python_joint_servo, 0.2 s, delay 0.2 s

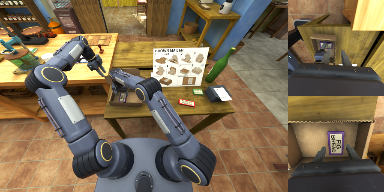R joints -43 80 -7 43 -9 70 41, 516 203 55, 1 0 -100, -7 100 0, 68. L joints 20 44 20 50 -18 88 -96, 591 328 216, -1 -27 -96, 100 -1 -1, 34. Torso joints 585. Base. Head 2 54. Camera 47 5 704, 58 2 -82, 4 -100 0
right.servo_j([-0.753, 1.402, -0.122, 0.746, -0.154, 1.223, 0.720])
right.gripper.move(0.068)
left.servo_j([0.357, 0.765, 0.343, 0.869, -0.309, 1.539, -1.672])
left.gripper.move(0.034)
torso.move(0.585)
base.move(0.000, 0.000, 0.000)
head.move(0.035, 0.950)

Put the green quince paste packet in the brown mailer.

right.servo_j([-0.706, 1.187, -0.094, 0.984, -0.200, 1.194, 0.477])
left.servo_j([0.356, 0.766, 0.343, 0.868, -0.310, 1.539, -1.671])
head.move(0.037, 0.950)
